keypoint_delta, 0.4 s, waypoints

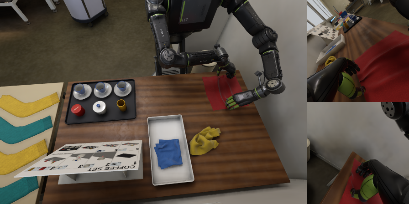R 480 761 592, 2 100 1, 100 -2 6, 48, tips 14 15 124, 22 78 126, 4 79 125, -13 78 122, -28 81 109. L 491 763 374, 0 100 1, 99 0 12, 47, tips 14 -16 124, 22 -78 126, 4 -78 126, -12 -78 122, -28 -80 110. Base. Camera 802, 1 90 44, 100 -1 0

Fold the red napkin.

R500525497496501499505501500t500498500i499501499m500501500r500501500l500501500 L500524502505500500496500499t501501500i500499499m500498500r500498500l500498500
